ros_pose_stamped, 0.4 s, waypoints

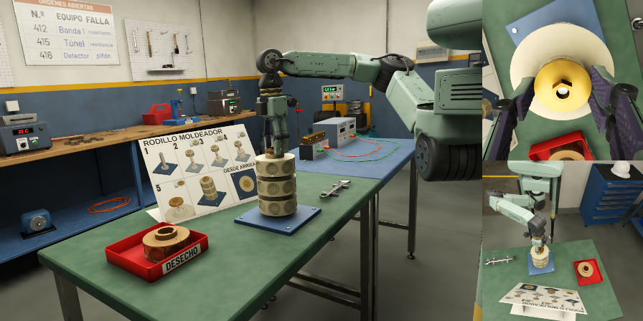R 672 75 1027, 0 0 -100, -98 19 0, 56. Base. Camera -29 759 1213, 77 -60 -22, -63 -77 -8
pose: {position: {x: 0.6720, y: 0.0752, z: 1.0274}, orientation: {x: 0.635, y: -0.773, z: 0.000, w: 0.000}}
gripper: {position: 0.0564}
base: {forward: 0.0000, left: 0.0000, turn_left: 0.000}

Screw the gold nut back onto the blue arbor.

pose: {position: {x: 0.6726, y: 0.0751, z: 1.0280}, orientation: {x: 0.832, y: -0.554, z: 0.001, w: 0.000}}
gripper: {position: 0.0666}
base: {forward: 0.0000, left: 0.0002, turn_left: 0.000}
